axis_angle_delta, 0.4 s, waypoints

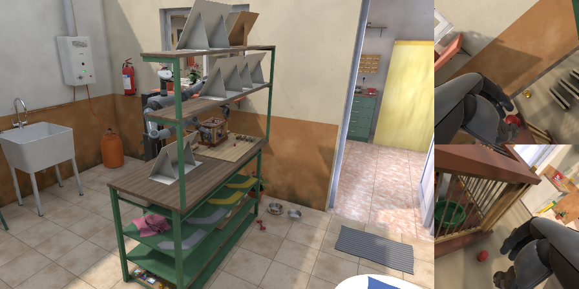R 521 -28 995, 0 0 -100, 85 53 0, 28, tips 17 25 123, 26 70 125, 6 70 124, -13 40 67. L 542 286 1140, -1 -1 -100, 5 -100 1, 19, tips 17 -30 124, 25 -67 125, 6 -64 125, -13 -40 66. Base. Camera 1816 -1953 1857, -49 80 -36, 85 52 0

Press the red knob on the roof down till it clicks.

right position: 0.0 0.0 0.0; thumb: 0.0 0.0 0.0; index: 0.0 0.0 0.0; middle: 0.0 0.0 -0.1; ring: 0.0 0.0 0.0
left position: 0.1 0.1 0.6; gripper: 0.5; thumb: 0.0 -0.7 0.0; index: -0.1 1.0 0.0; middle: 0.0 0.8 0.0; ring: 0.0 0.0 0.1
base: 0.0 0.0 0.0
